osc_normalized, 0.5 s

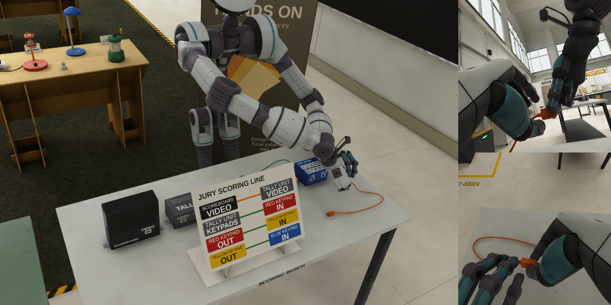R 805 174 147, -38 54 -75, 86 -8 -50, 0, tips 22 44 153, 24 72 155, 9 55 80. L 778 216 152, 84 -26 -47, -52 -20 -83, 37, tips 21 -29 153, 30 -87 155, 6 -86 154. Base. Camera 1775 -954 1268, -70 41 -58, 46 89 6

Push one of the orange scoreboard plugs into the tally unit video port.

[0.000, 0.000, 0.000, 0.000, 0.000, 0.000, 1.00, 0.000, 0.000, 0.000, 0.000, 0.000, 0.000, 0.000, 0.000, 0.000, 0.071, -0.074, -0.039, -0.014, -0.013, 0.016, 0.67, 0.001, -0.047, 0.000, 0.000, 0.070, 0.000, 0.001, 0.053, 0.000, 0.000, 0.000, 0.000]
